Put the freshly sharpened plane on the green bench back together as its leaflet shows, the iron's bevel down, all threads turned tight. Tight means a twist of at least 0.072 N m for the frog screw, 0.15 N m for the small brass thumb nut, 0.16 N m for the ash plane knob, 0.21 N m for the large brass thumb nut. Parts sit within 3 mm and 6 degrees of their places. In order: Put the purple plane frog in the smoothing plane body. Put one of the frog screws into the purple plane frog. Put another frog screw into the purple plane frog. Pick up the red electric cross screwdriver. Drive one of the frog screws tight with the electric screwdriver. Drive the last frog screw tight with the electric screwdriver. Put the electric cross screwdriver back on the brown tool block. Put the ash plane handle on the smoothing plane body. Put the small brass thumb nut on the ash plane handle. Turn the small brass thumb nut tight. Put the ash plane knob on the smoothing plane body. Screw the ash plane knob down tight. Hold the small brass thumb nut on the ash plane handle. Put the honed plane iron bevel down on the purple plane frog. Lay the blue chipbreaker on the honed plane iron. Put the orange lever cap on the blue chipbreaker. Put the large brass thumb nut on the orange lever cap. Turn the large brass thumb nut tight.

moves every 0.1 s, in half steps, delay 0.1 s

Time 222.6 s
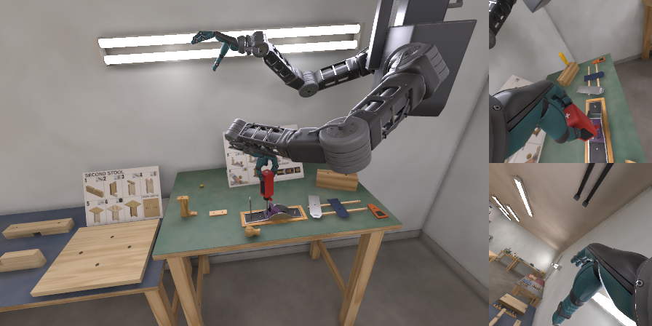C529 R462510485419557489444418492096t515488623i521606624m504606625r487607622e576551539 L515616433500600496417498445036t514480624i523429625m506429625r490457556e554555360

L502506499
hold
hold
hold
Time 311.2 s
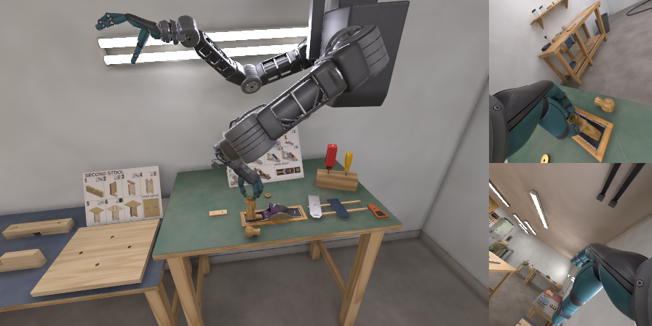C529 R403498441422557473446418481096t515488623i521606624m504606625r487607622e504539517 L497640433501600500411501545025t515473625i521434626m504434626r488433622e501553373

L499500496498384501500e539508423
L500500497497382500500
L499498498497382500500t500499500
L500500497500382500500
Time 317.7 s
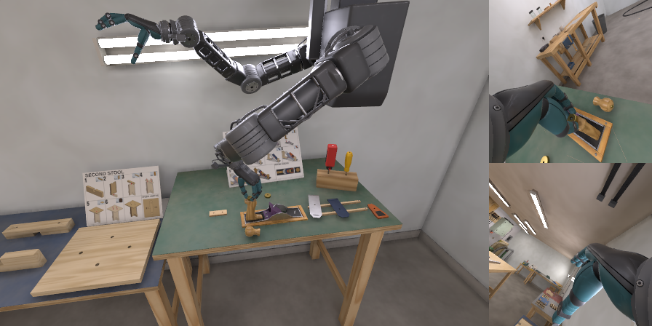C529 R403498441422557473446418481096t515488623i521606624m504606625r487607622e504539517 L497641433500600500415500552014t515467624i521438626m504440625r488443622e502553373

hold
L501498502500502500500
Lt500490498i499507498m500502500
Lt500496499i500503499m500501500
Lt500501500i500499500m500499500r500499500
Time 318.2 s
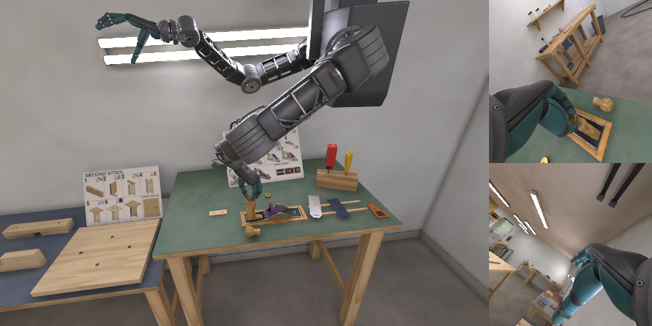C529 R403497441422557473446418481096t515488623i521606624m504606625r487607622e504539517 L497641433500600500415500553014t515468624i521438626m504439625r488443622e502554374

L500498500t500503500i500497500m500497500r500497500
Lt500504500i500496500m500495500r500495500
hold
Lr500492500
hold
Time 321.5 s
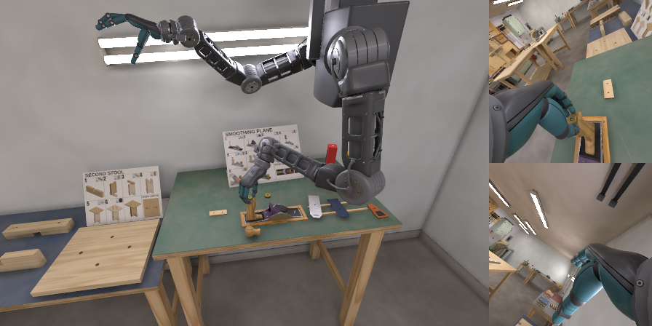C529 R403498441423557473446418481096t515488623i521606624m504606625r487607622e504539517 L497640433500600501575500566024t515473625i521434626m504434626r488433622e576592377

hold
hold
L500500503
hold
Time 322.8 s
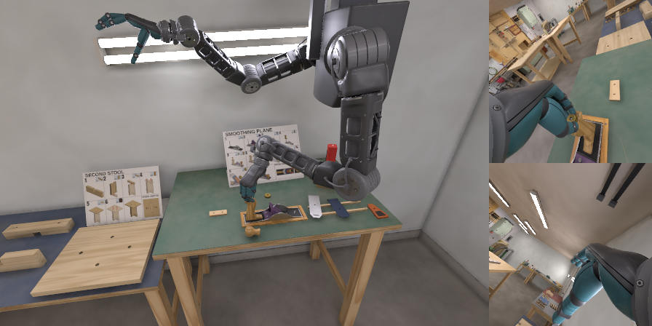C529 R403498441422557473446418481096t515488623i521606624m504606625r487607622e504539517 L498641433500600500569500572014t515468624i521439625m504439625r488444622e576592381

L499498498502560499500i499507498e490482420
L500498497502596499500
L502498496502612499500
L502498499503616500500e451434362
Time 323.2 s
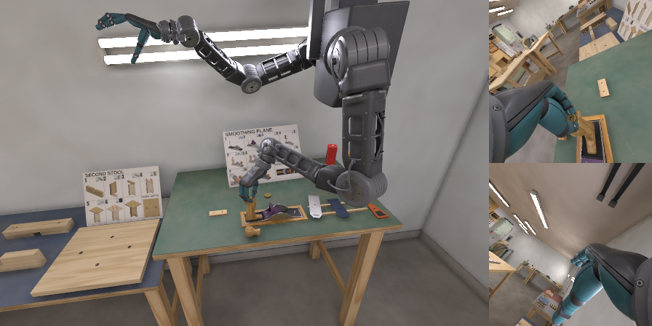C529 R403498441422557473446418481096t515488623i521606624m504606625r487607622e504539517 L498641433501600500590500543014t516467624i521439625m504439625r488444622e574589368

L500496497503616500500
L500496497503614500500
L500498497503614498500
L499496496503610498500
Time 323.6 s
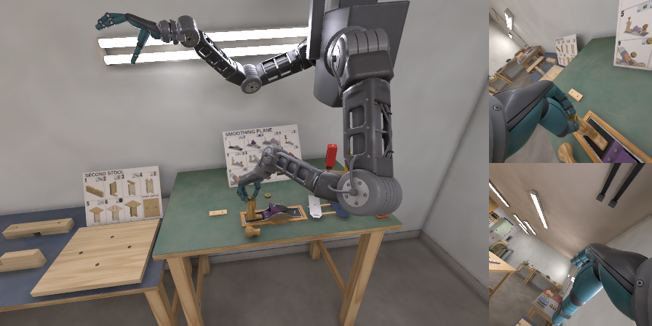C529 R403498441422557473446418481096t515488623i521606624m504606625r487607622e504539517 L498641433500600499594500465013t516467624i521438625m504439625r488444622e562575343

L498496497503600498500
L498496497504590499500
L496496498504584499500t498490497i500508498
L496496498504580499500e417448503
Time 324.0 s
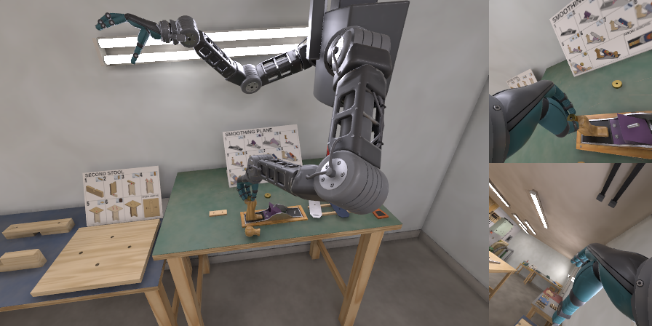C529 R403498441422557473446418481096t515488623i521606624m504606625r487607622e504539517 L498641432500600499548499412013t516467624i521438625m504439625r488444622e544561334

L494496499502576499500
L494496499502578499500
L496496501502584499500e442492533
L494496502503578498500
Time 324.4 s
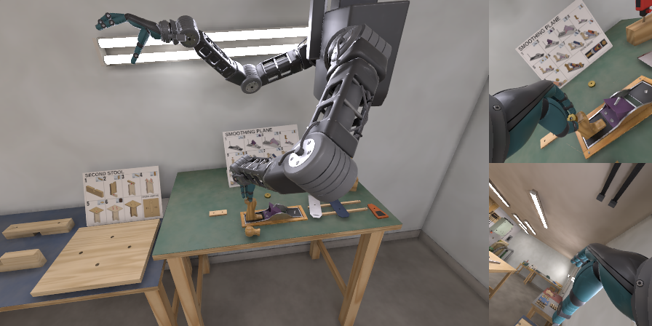C529 R403498441422557473446418481096t515488623i521606624m504606625r487607622e504539517 L498641432500600499495499400013t515467624i521438626m504439625r488444622e530553336

L494494502502550499500
hold
hold
Lt499492498
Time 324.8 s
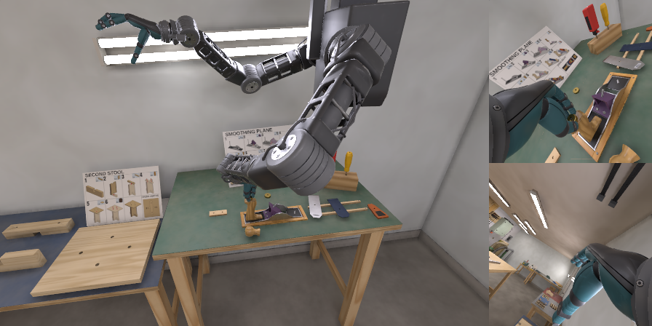C529 R403498441422557473446418481096t515488623i521606624m504606625r487607622e504539517 L497641432500600500460500409013t515467624i521438626m504438625r488444622e524554340

Lt500496499i500503499m500502499
Lt500501500i500499500m500499500
Lt500502500i500497500m500497500r500497500
Lt500504500i500496500m500495500r500495500
Lt500504500i500497500r500495500
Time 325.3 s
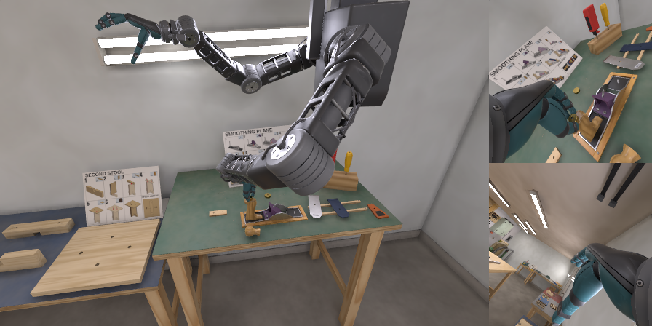C529 R403497441422557473446418481096t515488623i521606624m504606625r487607622e504539517 L497640432500600500460500408017t515469624i522436626m504437625r488443622e524553341

hold
Lr500493500
hold
L502502499500472500500i499501499
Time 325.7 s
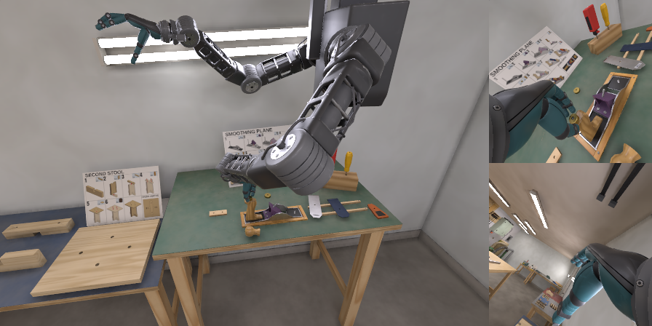C529 R403498441422557473446418481096t515488623i521606624m504606625r487607622e504539517 L497640432500600500460500408024t515472624i522433626m504433625r488437622e524553341

L502502499498436501500
L506502498497414500500e567512462
L504500502500414500500e586534471
L504500502500416500500e591544481
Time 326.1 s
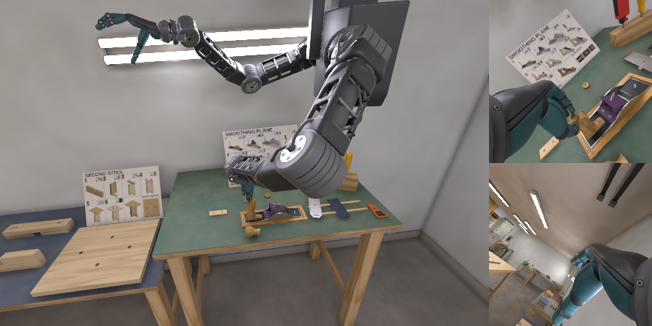C529 R403497441423557473446418481096t515488623i521606624m504606625r487607622e504539517 L497640432500600499494499400024t515472624i521434625m504433625r488433622e530554336

L502500499498418501500
L501500502498418501500
L501502504498414501500
L501502504497404502500
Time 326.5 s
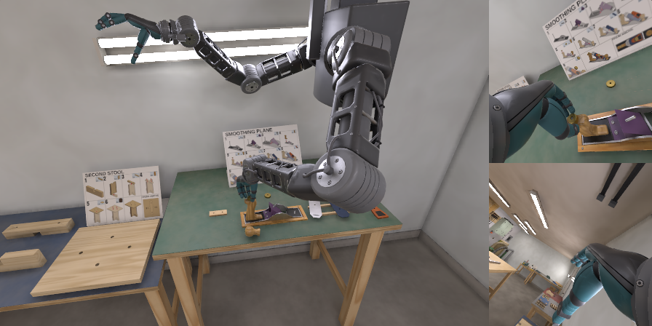C529 R403497441423557473446418481096t515488623i521606624m504606625r487607622e504539517 L498640432501600500550499413024t515472624i521434625m504433625r488433622e547562334

L501500502497396502500
L498500501497390502500
L498500501497390502500
L498502501497390502500
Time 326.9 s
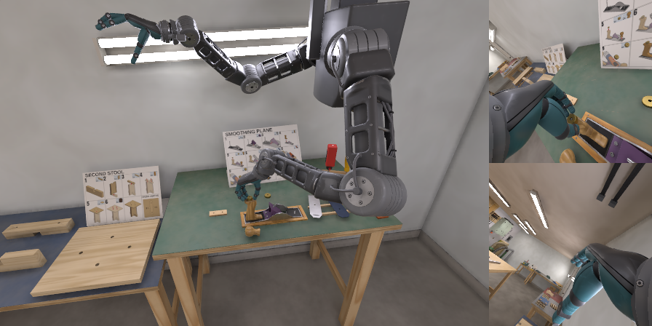C529 R403498441423557473446418481096t515488623i521606624m504606625r487607622e504539517 L498640433501600501594499466024t515472624i521434625m504433625r488433622e566577345

L501502502496402501500
L500500500497440500500
L500500500497476500500
hold
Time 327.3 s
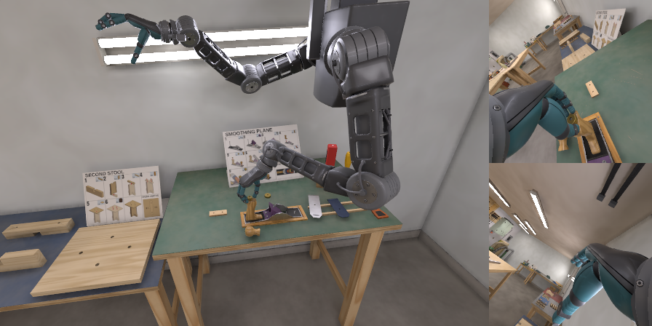C529 R403498441423557473446418481096t515488623i521606624m504606625r487607622e504539517 L498640433500600501596499528024t515472624i521434625m504433625r488433622e579588366

hold
hold
hold
Lt500495500i500504500m500505500r500506500
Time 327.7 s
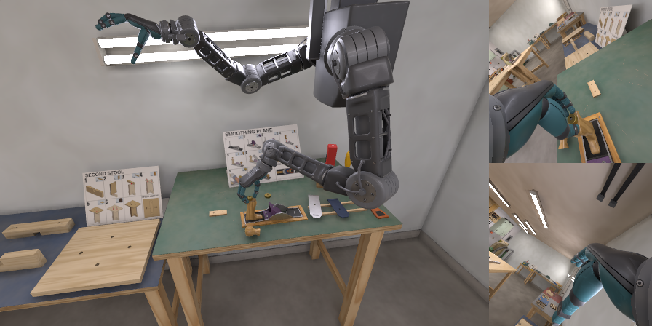C529 R403498441422557473446418481096t515488623i521606624m504606625r487607622e504539517 L498640433500600500595500530024t515472624i521434625m504433625r488433622e579588367

hold
Lt500495500i500504500m500506500r500506499
Lt499500500i500499500m500506500r500505499
Lt501489496i500506498m500503498
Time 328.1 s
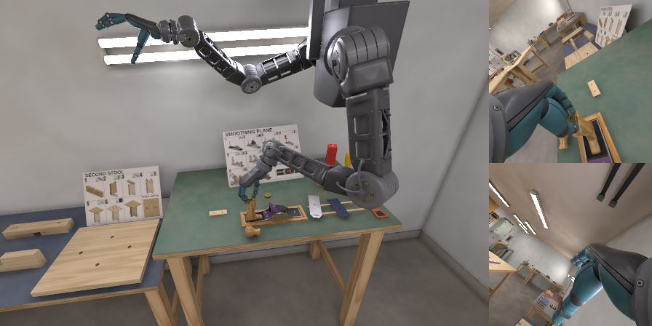C529 R403498441422557473446418481096t515488623i521606624m504606625r487607622e504539517 L498640433501600500595500530017t515469625i521437625m504438626r488439622e579588367

Lt503474490i499514495m501506496r500502500
Lt503472488i499515495m501506496
Lm501508496r500501500
Lt502475490
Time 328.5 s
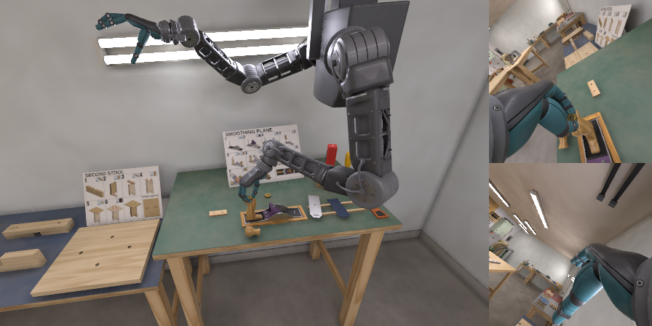C529 R403498441423557473446418481096t515488623i521606624m504606625r487607622e504539517 L498641433501600500596499530012t516465623i521438625m504438625r488443621e579588367

Lt502473488i499517494m500510496
Lt502471487m500511496
Lt502473488i500516494m501510496
L499498498500508500500t502470486i500518493
L499498498500532500500t502468484i499519492m501510495
L499498498501554502500t502469485i498518493
L498498497501564502500e462464416
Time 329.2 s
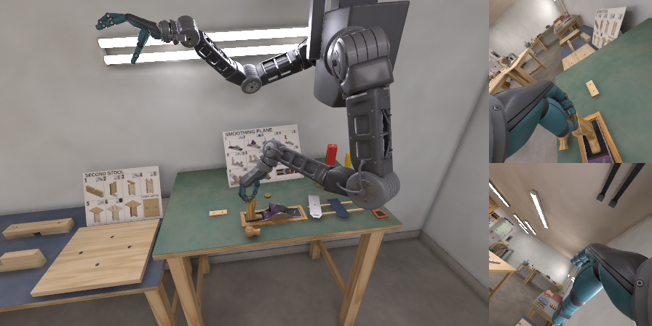C529 R403498441423557473446418481096t515488623i521606624m504606625r487607622e504539517 L498641433501600500598500521011t516465623i522439625m504439625r488443621e578587364

L498498497502566499500t502470486i499517493
L498498497502568499500
L498498497502568499500t502471487m501510496
L498498497502566499500
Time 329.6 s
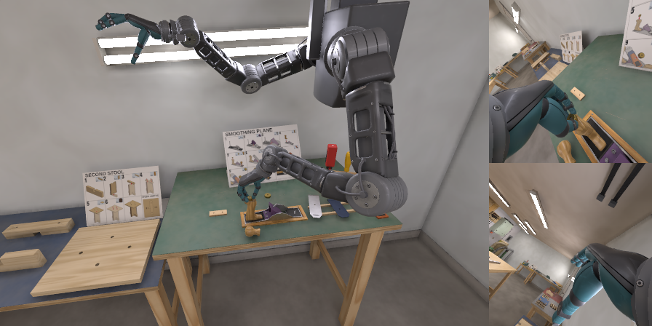C529 R403498441422557473446418481096t515488623i521606624m504606625r487607622e504539517 L498641433500600499597500477011t516465623i522439625m503439625r488443621e570580349

L496496498502566499500
L496496498503566500500t502473488i498516494
L496496498503568500500i498515494
L496498498502568499500t501473488
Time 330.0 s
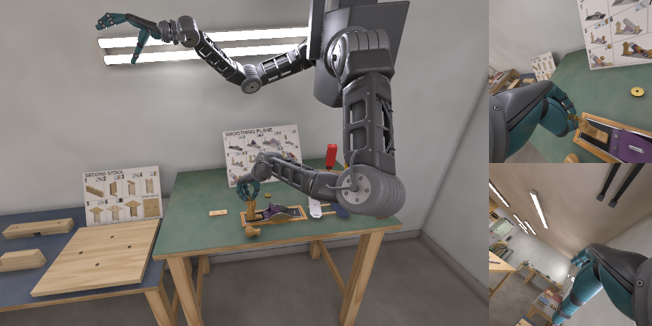C529 R403498441422557473446418481096t515488623i521606624m504606625r487607622e504539517 L498641432500600499576499436011t517465623i523439625m503439625r488443621e559570338

L496496498502558499500
L496496498502536499500t499474489m501509496
hold
hold
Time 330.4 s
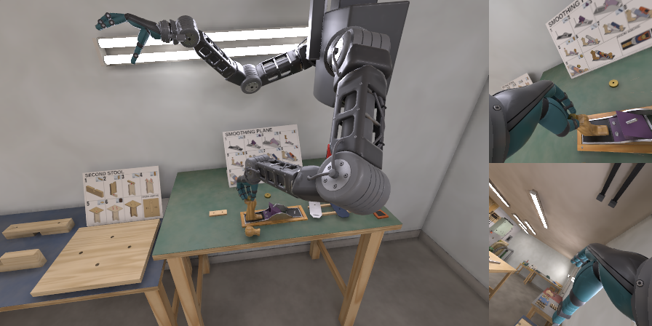C529 R403498441422557473446418481096t515488623i521606624m504606625r487607622e504539517 L498641432500600500547499412011t519464623i522438625m503440625r488443621e547562334

Lt497475489i498518493m501508496
hold
Lt496476489
L497494502
hold
Lt496474488
